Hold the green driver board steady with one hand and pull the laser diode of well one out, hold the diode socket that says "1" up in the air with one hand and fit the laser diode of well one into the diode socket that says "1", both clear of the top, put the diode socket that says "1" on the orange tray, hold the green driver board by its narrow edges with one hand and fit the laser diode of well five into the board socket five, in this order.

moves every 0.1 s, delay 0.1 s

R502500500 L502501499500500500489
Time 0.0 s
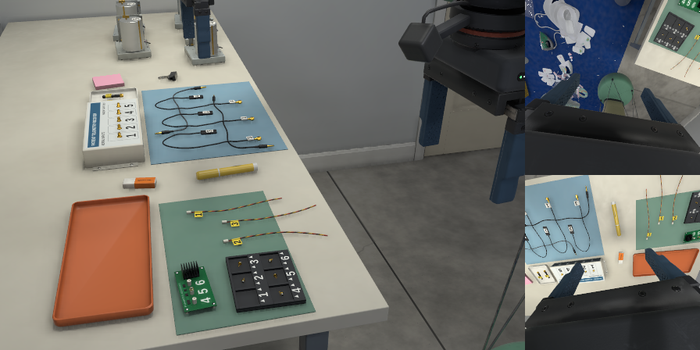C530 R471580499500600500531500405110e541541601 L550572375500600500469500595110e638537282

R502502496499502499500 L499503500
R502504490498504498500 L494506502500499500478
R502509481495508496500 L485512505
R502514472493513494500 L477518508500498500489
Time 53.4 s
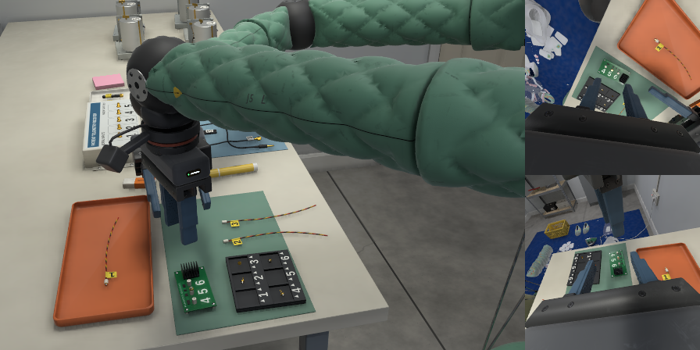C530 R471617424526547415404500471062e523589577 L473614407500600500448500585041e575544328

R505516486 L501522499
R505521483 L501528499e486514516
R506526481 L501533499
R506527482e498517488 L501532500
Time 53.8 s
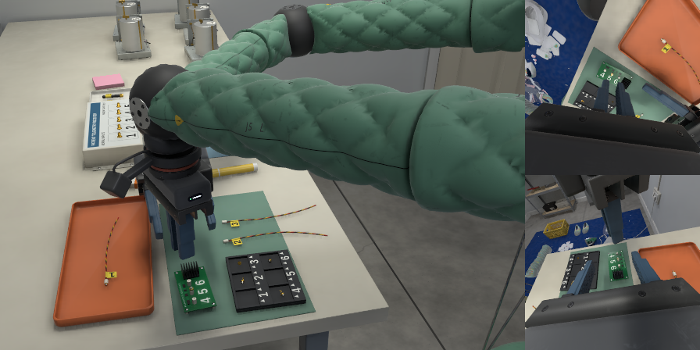C530 R473624419526547415404501471066e522592573 L473623407501600500447500585014e574548327

R505524486 L502527500
R504519492 L501519500
R503513496 L502512500
R502508498 L501508499
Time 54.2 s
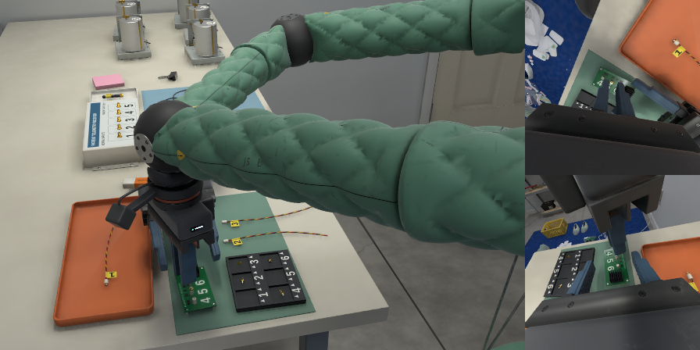C530 R474633414526547415404501471066e521596569 L473634407501600501447500585014e573553328

L501503499
hold
hold
L501500499
R501501499500500501496 L501501499500500500496
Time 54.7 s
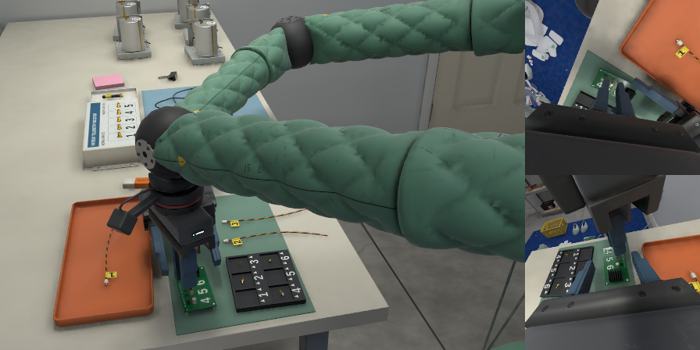C530 R474635414526547415404501471066e521597569 L473635407500600500447500585014e573555328

R501506499 L501502499
R502511499500500500491 L501504499
R501512499 L501506499
R501510499 L501507500
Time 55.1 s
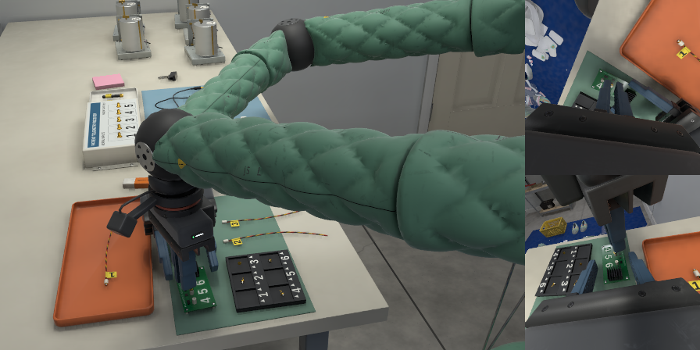C530 R475638414526547415404500471056e522599569 L473636407501600500447500585009e573555328

R501507500 L502507500
R502505500 L502505500
L502503499
L501501499
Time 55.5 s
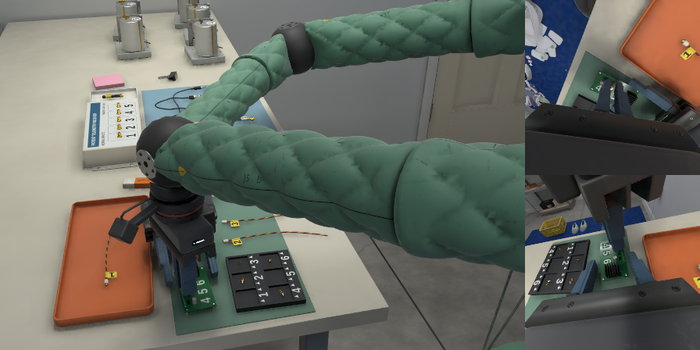C530 R474641414526546415404500471056e522600568 L473638407501600500447500585009e572557328

R501500499501500500480
hold
hold
L501501499
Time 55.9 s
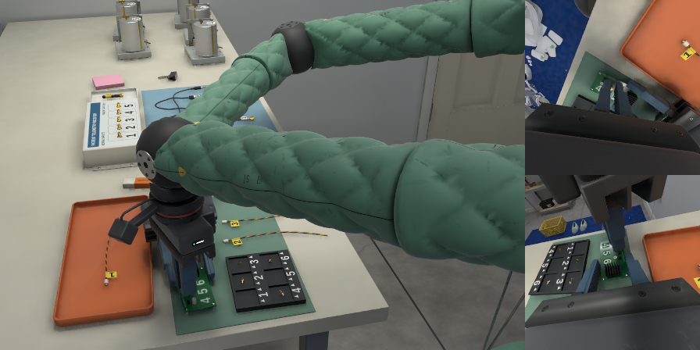C530 R474641414526547416404500471045e522600568 L473638407501600500447500585009e572557328

L501501499500500501503
L501501500500500501503
L502500500500500500503
L502500499500500500495
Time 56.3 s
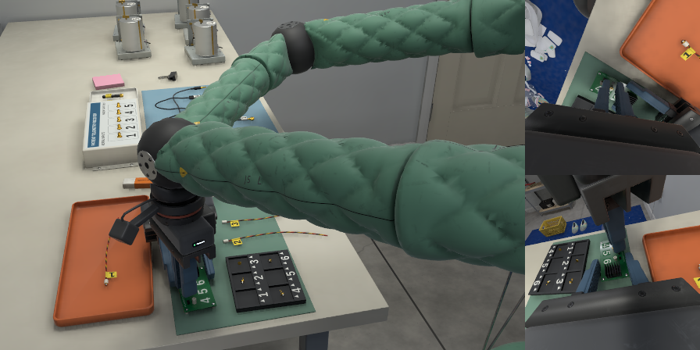C530 R474641414526547416404500471045e522600568 L473639407500600500447500585012e572557328

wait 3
R501502500
R501503500 L501501499
hold
L501502499500500500495
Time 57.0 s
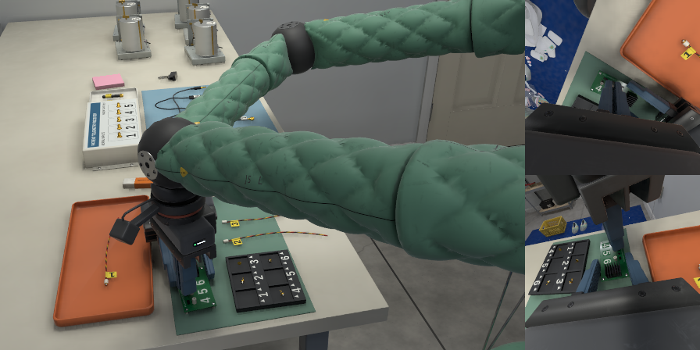C530 R474641414526547416404500471045e522600568 L473638407500600500447500585004e572557328

hold
hold
R501503499500500501500 L501501499
L501502499
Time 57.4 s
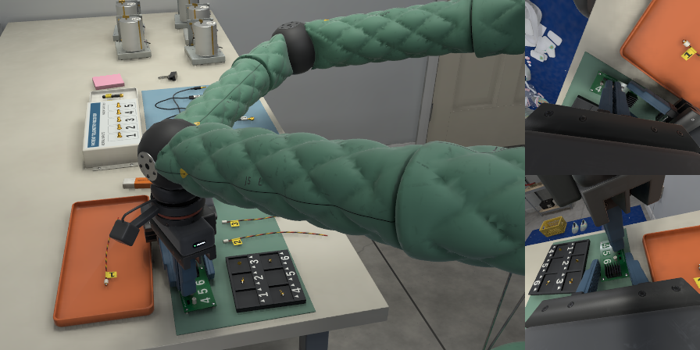C530 R474641414526547416404501471045e522600568 L473639407500600500447500585003e572557328

L501503499
L501504499
hold
hold
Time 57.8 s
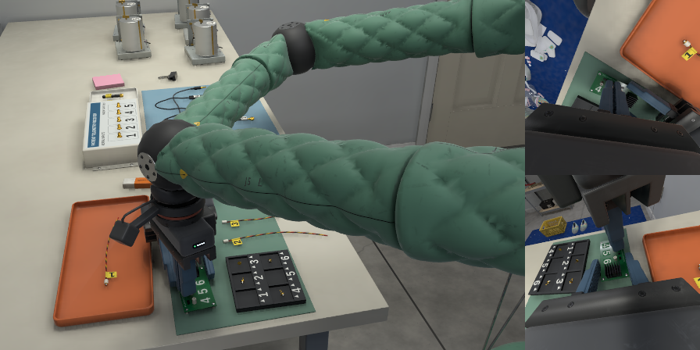C530 R474641414526547415404500471045e522600568 L473639407500600501447500585003e572558328

hold
L501502499
L501501499500500500512
hold
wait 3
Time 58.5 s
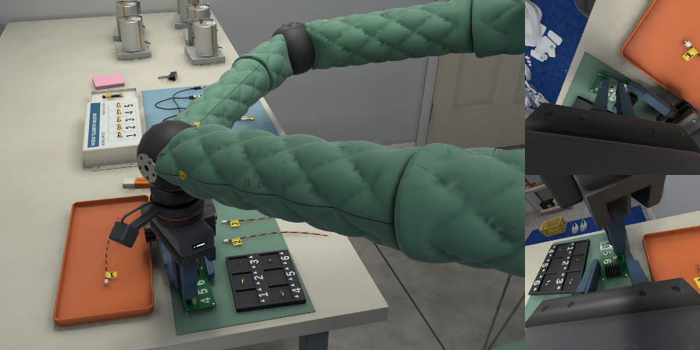C530 R474641414526547415404500471045e522601568 L473639407500600501447500585015e572558328

hold
R501502500500500501510 L501498500
R501502500500500501517 L502495500500500500512e490498515
R501501500 L502488500
R502500499 L501480500500500500514
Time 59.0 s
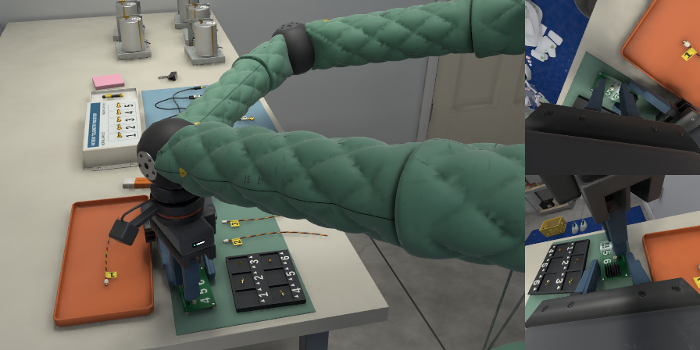C530 R474641414526547415404500471058e522601568 L473638407500600500447500585027e572557328

R502496499 L501471499
R501492501 L501464499
R500485505 L502461499e494485513
R499480508 L502465499e493484515
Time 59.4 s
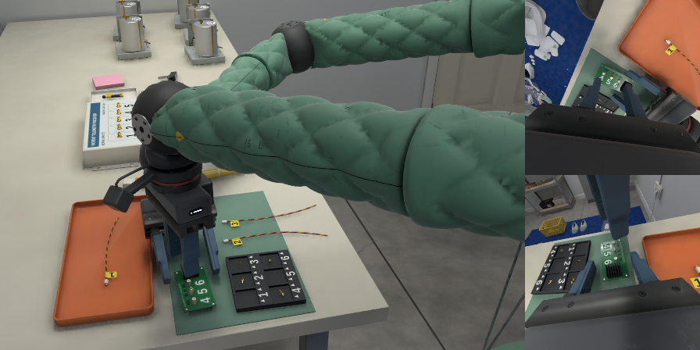C530 R474639414525547415404500471062e522600569 L473625407500600500447500585040e574551327

R497472511 L501471499
R497467513 L501483499
R497465513e503488512 L501492499
R497468512e502489509
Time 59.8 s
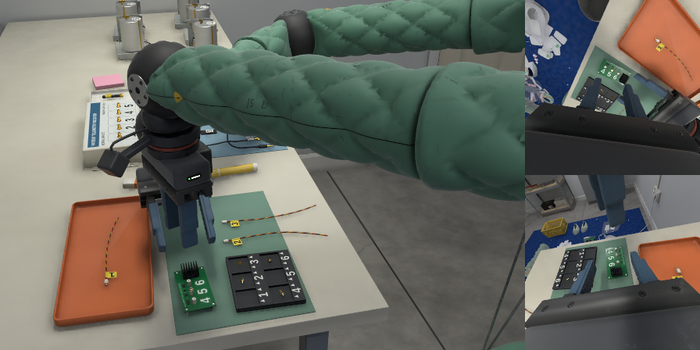C530 R473626420525547415404500471062e522595573 L473614407500600500447500585040e575545328

R498476509
R499484506
R500492502
hold
